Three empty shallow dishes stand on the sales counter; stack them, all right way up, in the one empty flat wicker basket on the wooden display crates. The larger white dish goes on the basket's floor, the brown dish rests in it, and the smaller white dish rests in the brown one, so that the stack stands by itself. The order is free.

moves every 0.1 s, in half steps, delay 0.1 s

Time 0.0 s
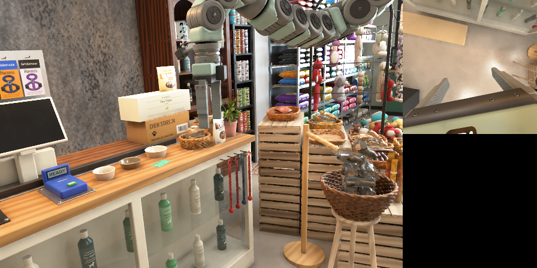C513 R504539444500600500531500595110e551471471

hold
B502503500
B506511500
B512522500
B518533500
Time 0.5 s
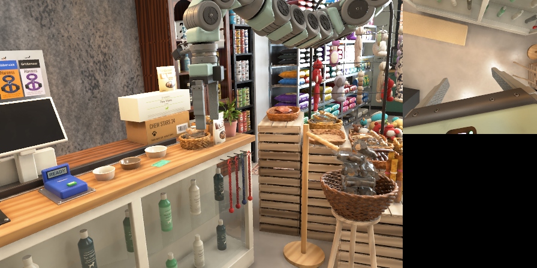C513 R501539443500600500531500595110e549471470

B523542500
B526548500
B528552499
B529554499
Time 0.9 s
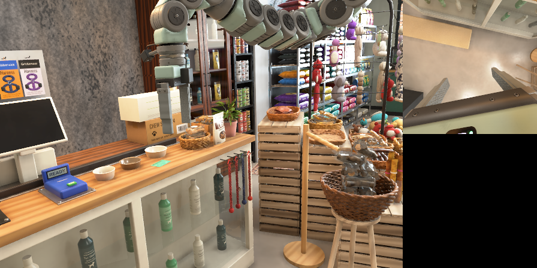C513 R480538436500600500531500595110e530471464

B529553500
B528550500
B525545500
B520538500
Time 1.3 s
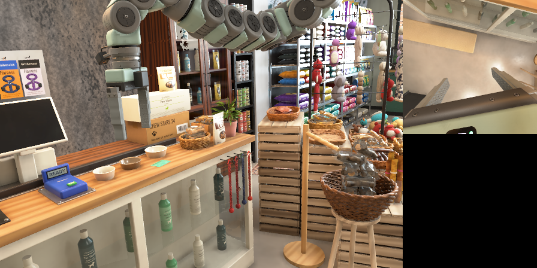C513 R454538428500600500531500595110e504471455

B515529500
B510518500
B504507500
hold
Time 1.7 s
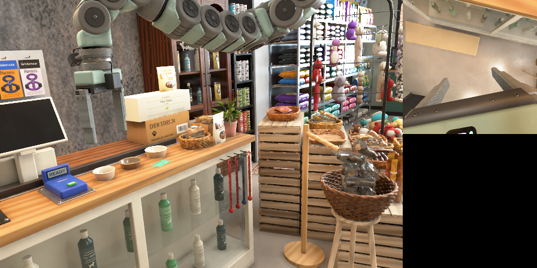C513 R442538424500600500531500595110e489471450

hold
hold
hold
R492502515498506501460
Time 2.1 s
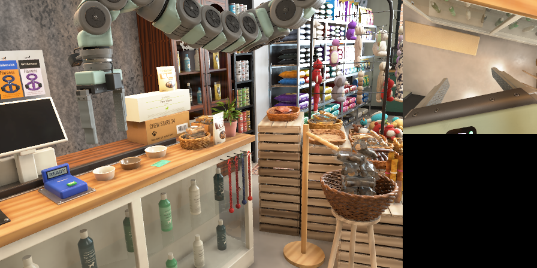C513 R443538424500600500531500595110e489471450

R480506535500512503460
R468510557500520506460
R458512571498528507500
R453514586498532507460e491522542
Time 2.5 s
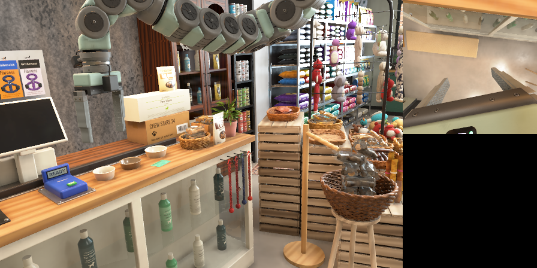C513 R437540432497600500541501591104e488473454

R451514590498534510460e490524540
R454516593498534510460e493524543
R455516595498532510460e491524545
R458514598498534510460e492524546
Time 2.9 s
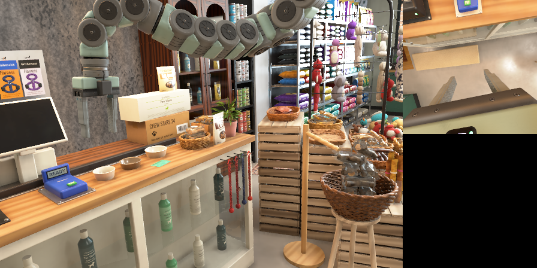C513 R427543452491600499563506578068e486477464

R463514598499534508460e494524542
R470514603499534508468e495522546
R474514602499534508500e500512558
R480514605499534508500e503512558
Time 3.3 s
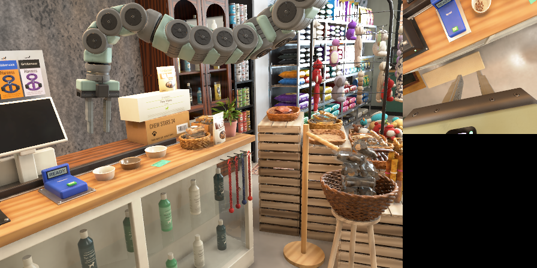C513 R419546474485599501580512559032e483482474

R483512605498532510500e508518554
R488514606498532510500e511514559
R495514607499534508500e513514555
R500512606498534510500
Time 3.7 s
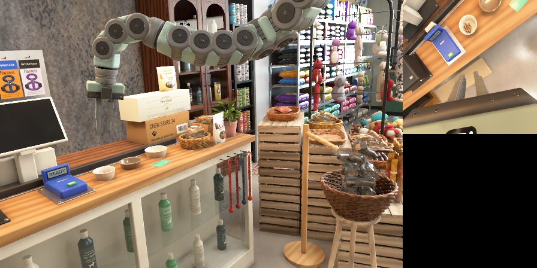C513 R415549497480598504591517537022e484484488

R504514605498534510500
R509512608499534508500
R512508606498534510500
R521510606498534510500
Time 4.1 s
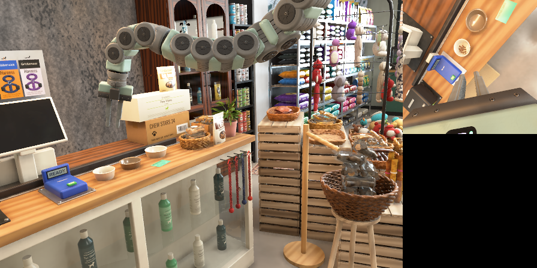C513 R416551520475596508596524512022e486489498

R527514604499532508500
R531514603499532508500
R535510602499534508500
R541512599498534507500
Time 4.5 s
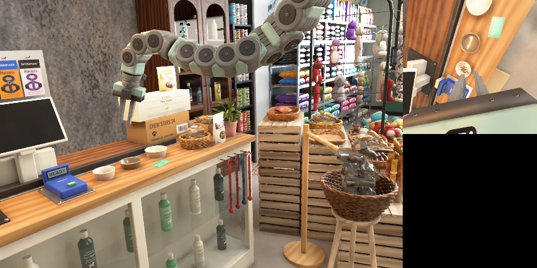C513 R422554543471595513594531488022e491495508

R544512597498532507500
R549510596499534508500
R553512592499534508500
R557514591499532508500
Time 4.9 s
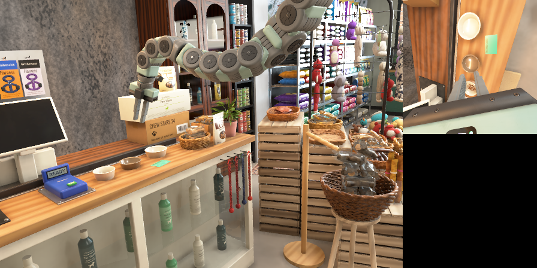C513 R431556564469593519586536464022e496500518

R560512591499532508500
R557508583498530507500
R550506576500528506500
R538506559501522504500
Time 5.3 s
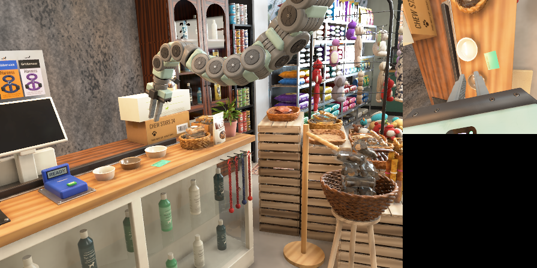C513 R444559583470592525574539445022e504505527

R524506537501514504500
R511502519500508503500
hold
hold
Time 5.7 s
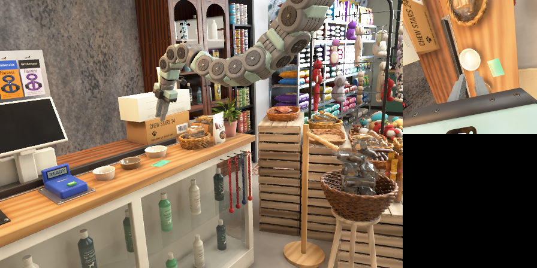C513 R448560590470591527567541438022e507506531

hold
hold
R500508500
R500524500e499520498
R503532500e500528500
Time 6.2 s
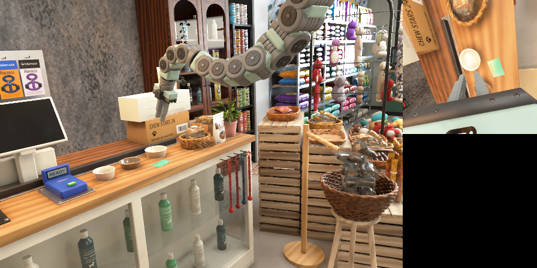C513 R448561590470591528567541438022e507506531

R502524499e497522497
R500518500e496516495
R500516500e495514497
R501514502e495514497
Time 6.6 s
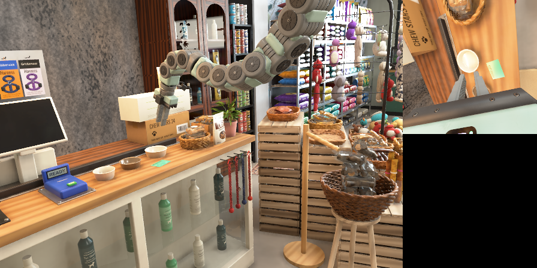C513 R448566590470591528567541438022e508511531

R501518502e495516497
R500518500e495514497
R500514500e496512495
R500510500e495512497
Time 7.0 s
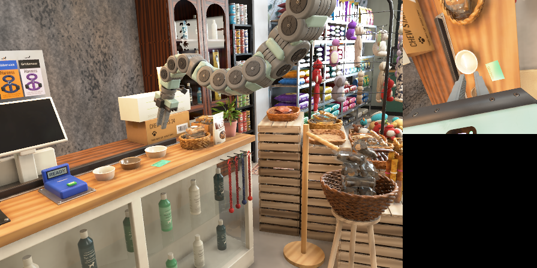C513 R448570590470591528567541438022e508515531

R500516500e495514497
R500516500e495514497
R500516500e495514497
R500514500e495514497
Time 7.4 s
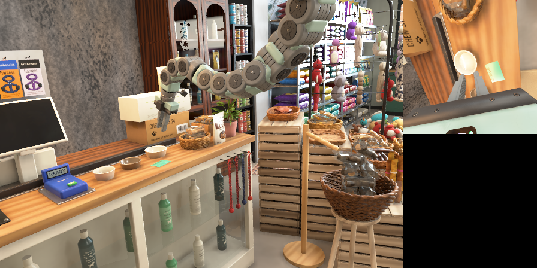C513 R448573590470591528567541438022e508518531

R500516500e495514497
R500514500e495514497
R501518502e496516495
R501516502e496514498
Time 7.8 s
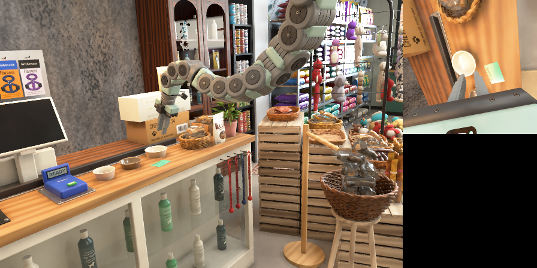C513 R448576590470591528567541438022e508522531

R500514500e495512497
R500512500e495512497
R500516500e496514495
R500514500e495512497
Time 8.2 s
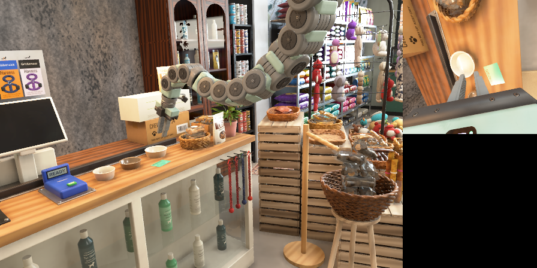C513 R448580590470591528567541438022e508525531

R500512500e495512497
R500516500e495514497
R500516500e495514497
R500514500e495514497
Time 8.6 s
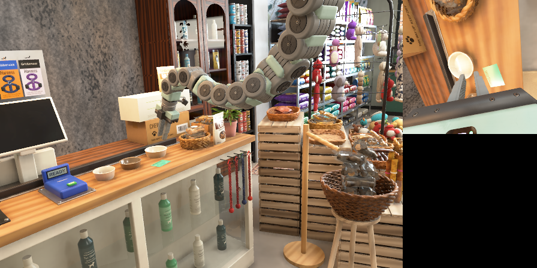C513 R448583590470591528567541438022e508528531

R500508500e495512497
Re496506498
hold
Re497500500
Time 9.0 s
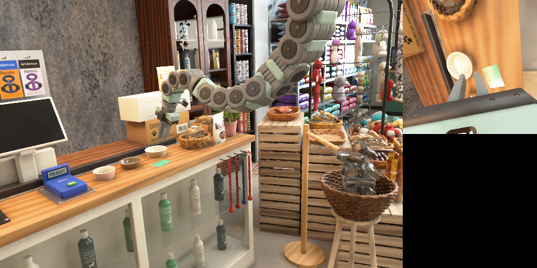C513 R448584590470591528567541438022e508531531

hold
R500504503
R499518508
R501534513
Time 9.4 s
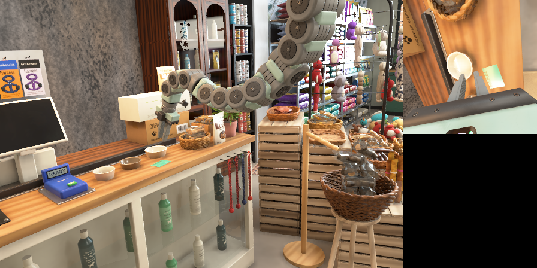C513 R448585590470591528567541438022e508531532

R501548520
R498556523
R494556521
R490546516
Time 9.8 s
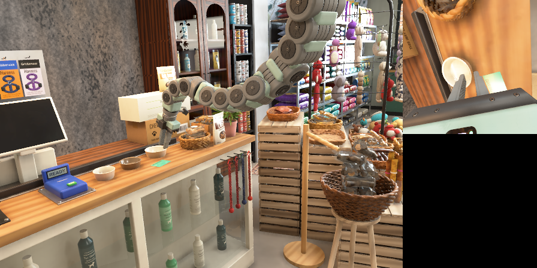C513 R448596595471592527567540438022e509533536

R488538510
R490530506
R495516504
R498506501
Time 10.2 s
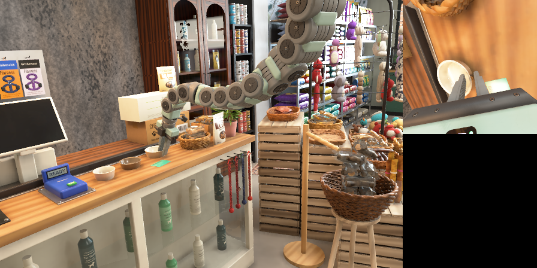C513 R446604597470592527567540438022e509534540

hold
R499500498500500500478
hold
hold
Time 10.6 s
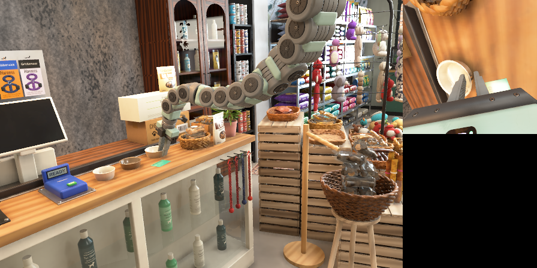C513 R446604597470591527567541438022e509534540

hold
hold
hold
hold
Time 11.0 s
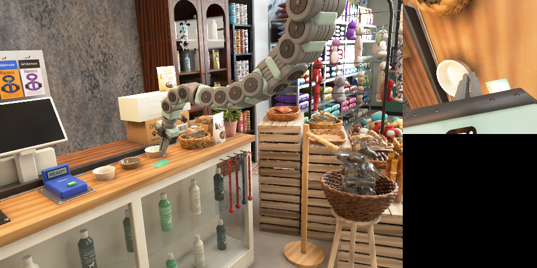C513 R446604597470591527567540438004e509534540

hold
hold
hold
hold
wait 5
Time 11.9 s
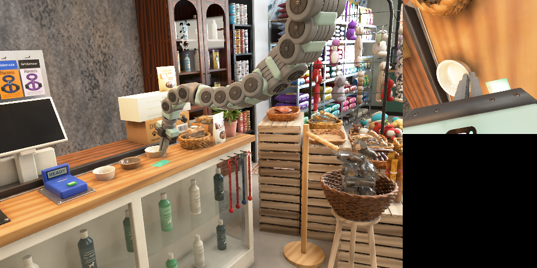C513 R446604597470591527567541438006e509534540

hold
hold
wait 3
R500496500
R502482499
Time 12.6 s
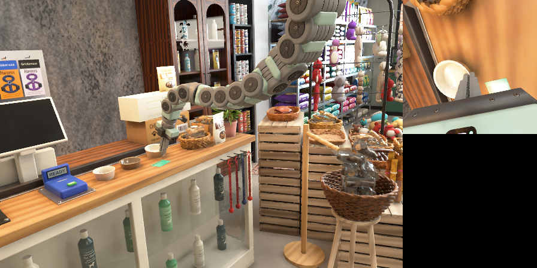C513 R446604597470592527567540438003e509534540

R505464496
R509442492
R519428489
R544432486500504500500
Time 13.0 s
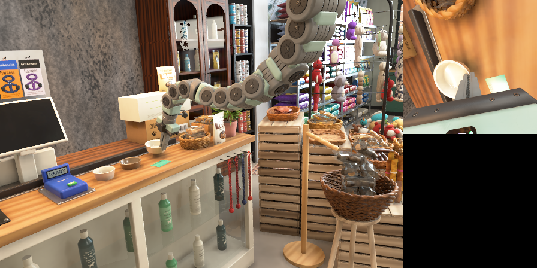C513 R447596596470591528567541438003e509533538

R569444488499506498500
R589464489499508498500
R596480491500510497500
R601490489499510496500
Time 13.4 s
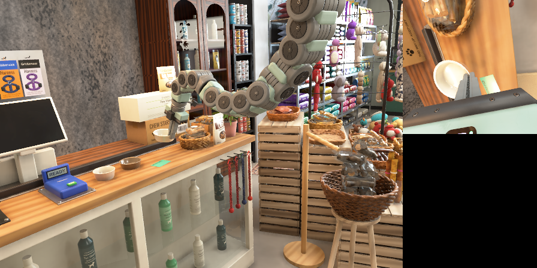C513 R461584594470591529564542435003e514535531

R603494490497510497500
R601492492499510498500e540516482
R603494490497510497500e525504471
R601490492499512498500e507488462
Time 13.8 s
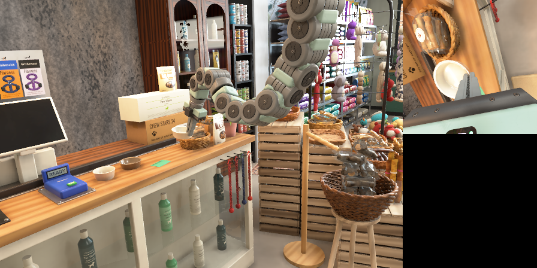C513 R483582592473591531559541431003e524540526

R601490492497512497500e500480460
R597492490499510496500e497476469
R586490492500508497500e499476477
R564496492497506497500e498480486
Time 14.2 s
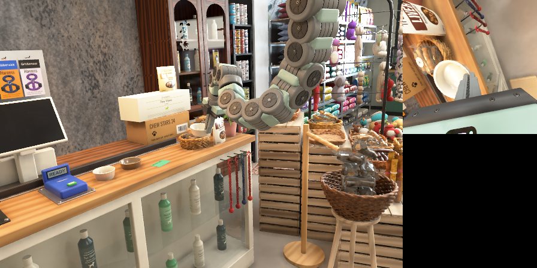C513 R504579590476591532554541426003e526537518

R546498495499506498500e498484491
R524498497e498490494
R509500498
hold
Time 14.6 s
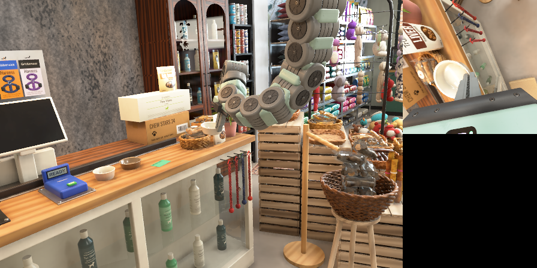C513 R514578589477592533552540424003e525533516

hold
hold
B501497499
B503491496
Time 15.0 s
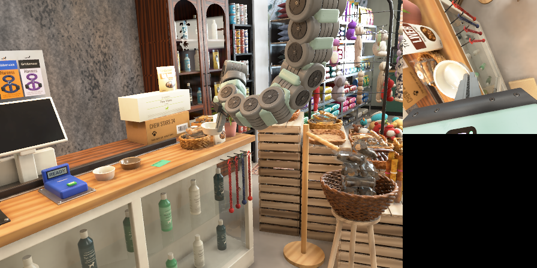C513 R514578589478592533552540424003e525533516

B505485494
B503479492
B501474489
B500468487
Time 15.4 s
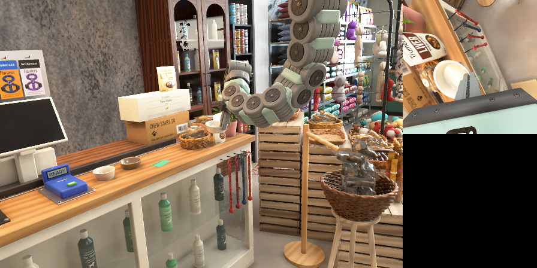C513 R521578597478592533550539423003e529533523

B501463485
B502458483
B503453481
B503448479
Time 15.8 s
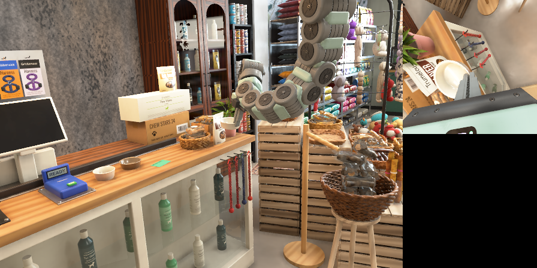C513 R540578614480592534546540421003e543533539

B504444478
B506441477
B508439475
B509436474
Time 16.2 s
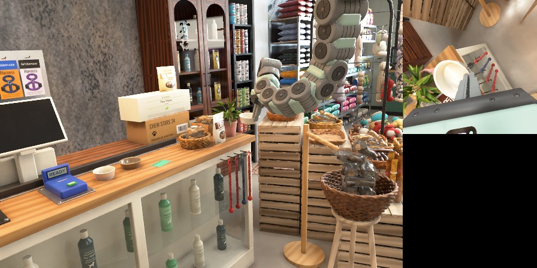C513 R567578639482592535540540417003e565533562

B510434474
B512432473
B513431473
B515431473
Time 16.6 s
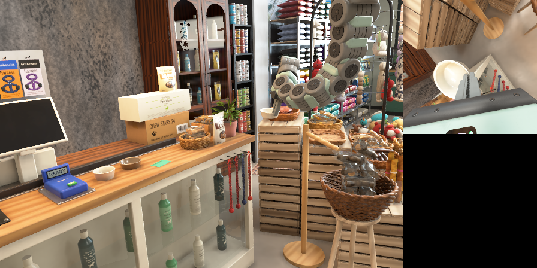C513 R600578667485592537533540414003e591533590

B517432473
B518434473
B519435473
B519437474
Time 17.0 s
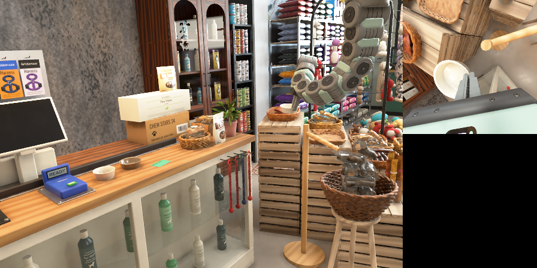C513 R635578694489592538526540412003e619533618

B520440476
B519444477
B518447478
B517450480
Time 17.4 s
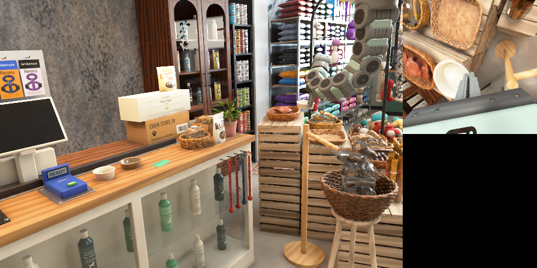C513 R665578717492592539519540410003e645533643

B516454481
B514459483
B512465485
B511470488
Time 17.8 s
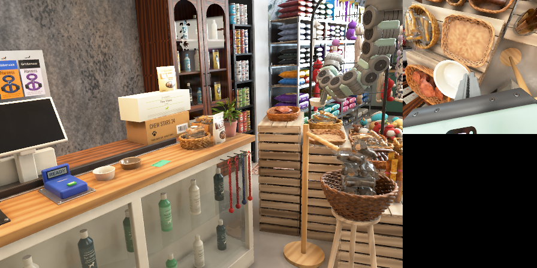C513 R690578733494592539514540409003e666533661

B509475490
B507481492
B505487494
B502492497
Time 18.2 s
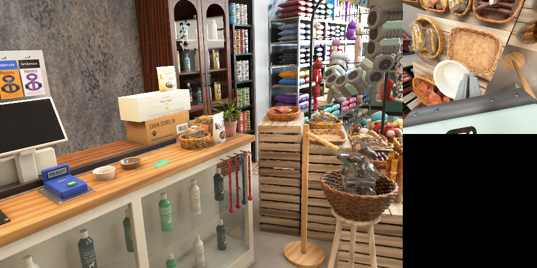C513 R703578741495592539511539409003e678533671

hold
hold
hold
hold
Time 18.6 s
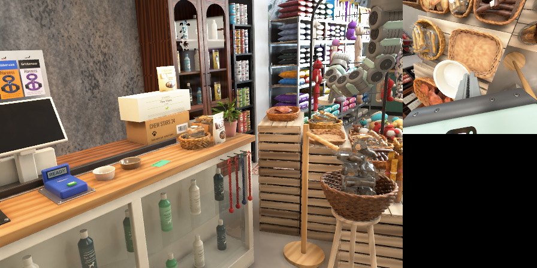C513 R704578742495592539511540409003e680533672

R504516505500500500500e497498500
R506538510497500500500e496494501
R510560518497500500500e504502505
R514574525496500498500e518518508
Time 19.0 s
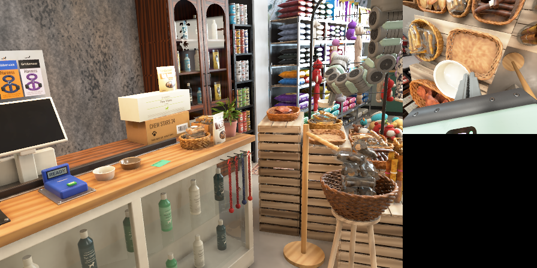C513 R705584743495593537511537408003e680533673

R516586528496500498500e530534513
R516592531497500500500e537542513
R516596531497500500500e543544516
R515596529497500500500e545540519
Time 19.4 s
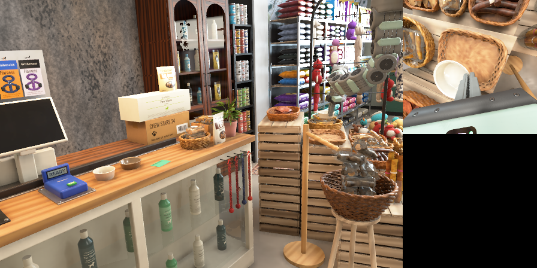C513 R708605749497595531512532406003e686539676

R511594522498500501500e544542514
R509588516498500501500
R504584510
R504578507
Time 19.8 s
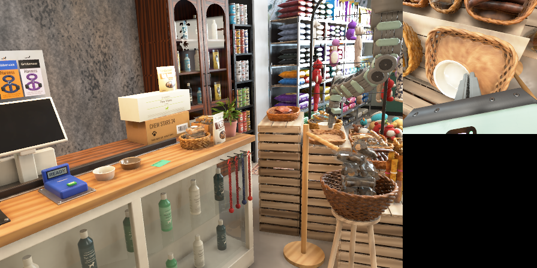C513 R711626754498596527512527404003e696548681

R500560503
R501540502
R500518503
hold
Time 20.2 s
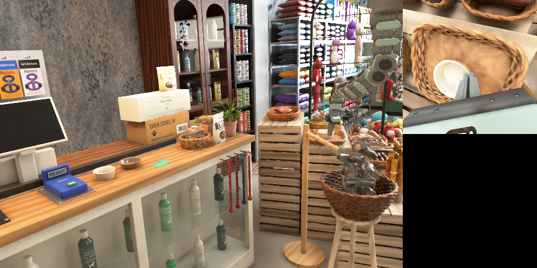C513 R711638754497596528511528405003e702554681

R498498501
hold
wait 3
R500498503
hold
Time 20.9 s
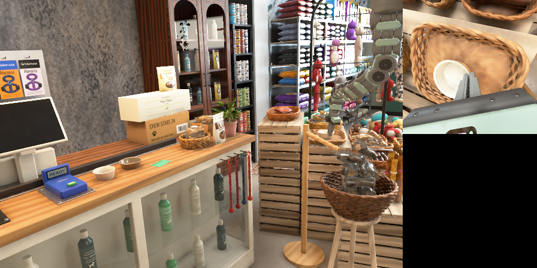C513 R711638754497596528511528405003e702555681

hold
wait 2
R500504500
R500508500
R500510500
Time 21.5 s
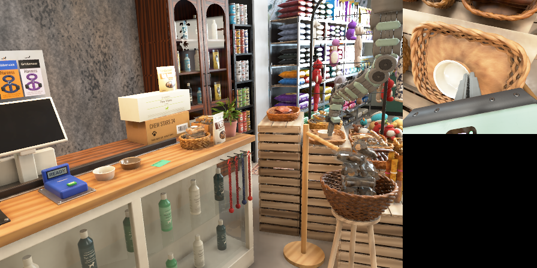C513 R711638755497596528511528405003e702555681

R500510503
R501510502
R501508502
R500510500
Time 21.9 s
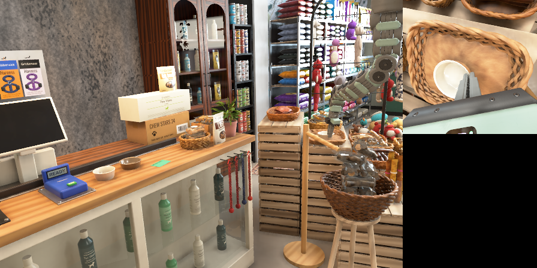C513 R711641755497596528511528405003e703556681

R500510500
R500512497
R500498500
R500498497
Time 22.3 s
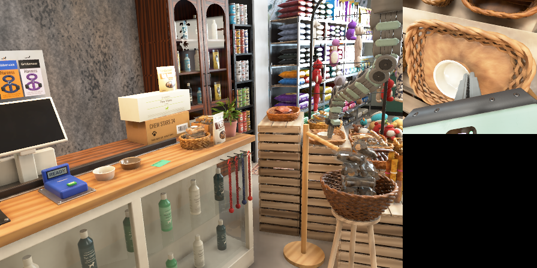C513 R711642755496596529511529405003e704556681

hold
hold
hold
hold
R498500501500500500512
